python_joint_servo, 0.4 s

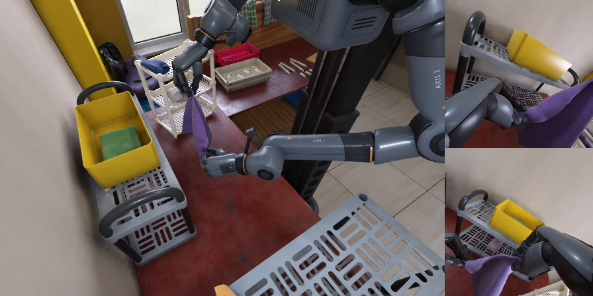R joints 18 43 -61 138 -2 -86 72, 418 -42 362, 8 9 -99, 99 9 9, 0, tips 17 37 125, 24 53 126, 6 53 125, -13 48 121. L joints -17 39 -41 107 20 -1 76, 413 79 200, 13 -90 -42, -98 -18 9, 0, tips 17 -36 125, 24 -52 125, 6 -51 124, -13 -47 121. Torso joints 871. Base. Camera 500 534 743, -19 -63 -75, -94 33 -3
right.servo_j([0.319, 0.753, -1.057, 2.411, -0.030, -1.496, 1.260])
right.gripper.move(0.000)
right.move_thumb(0.017, 0.037, 0.125)
right.move_index(0.024, 0.053, 0.126)
right.move_middle(0.006, 0.053, 0.125)
right.move_ring(-0.013, 0.048, 0.121)
left.servo_j([-0.290, 0.677, -0.718, 1.863, 0.357, -0.023, 1.320])
left.gripper.move(0.000)
left.move_thumb(0.017, -0.036, 0.125)
left.move_index(0.024, -0.052, 0.125)
left.move_middle(0.006, -0.051, 0.124)
left.move_ring(-0.013, -0.047, 0.121)
torso.move(0.871)
base.move(0.000, 0.000, 0.000)

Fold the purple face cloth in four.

right.move_thumb(0.019, 0.059, 0.116)
right.move_index(0.023, 0.037, 0.119)
right.move_middle(0.006, 0.045, 0.122)
right.move_ring(-0.012, 0.049, 0.121)
left.gripper.move(0.012)
left.move_thumb(0.017, -0.028, 0.123)
left.move_index(0.025, -0.068, 0.126)
left.move_middle(0.006, -0.068, 0.125)
left.move_ring(-0.014, -0.065, 0.121)
